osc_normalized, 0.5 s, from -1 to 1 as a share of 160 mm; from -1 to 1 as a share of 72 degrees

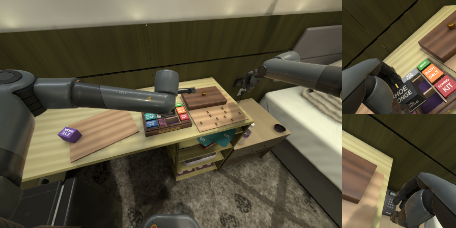R 730 -419 141, -1 1 -100, 100 0 -1, 13, tips 17 32 124, 25 62 125, 6 62 124, -13 40 66. L 566 28 147, -1 1 -100, -97 -22 1, 34, tips 17 -19 123, 26 -69 124, 6 -69 125, -13 -42 57. Base. Camera 130 1 559, 69 1 -73, 2 -100 0

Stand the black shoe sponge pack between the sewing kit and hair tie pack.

[-0.001, -0.002, 0.000, 0.000, 0.000, 0.000, 0.73, 0.000, 0.000, 0.000, 0.000, 0.000, 0.000, 0.000, 0.000, 0.000, 0.000, 0.000, 0.000, 0.015, -0.137, -0.155, 0.001, 0.001, 0.038, 0.61, 0.000, 0.000, 0.000, 0.000, 0.000, 0.000, 0.000, 0.000, 0.000, 0.000, 0.000, 0.000, 0.000, 0.000, 0.000]
